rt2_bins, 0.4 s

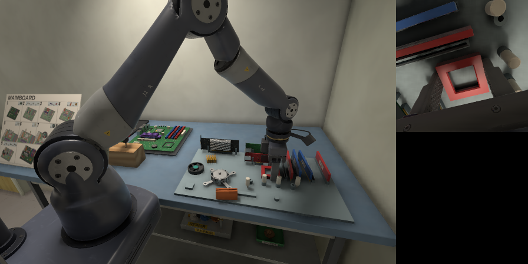R 375 -408 23, 0 1 -100, -100 1 0, 57. Base. Camera -183 -334 424, 86 28 -42, 27 -96 -7

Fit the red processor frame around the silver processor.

0 128 128 147 128 128 128 146 128 128 128
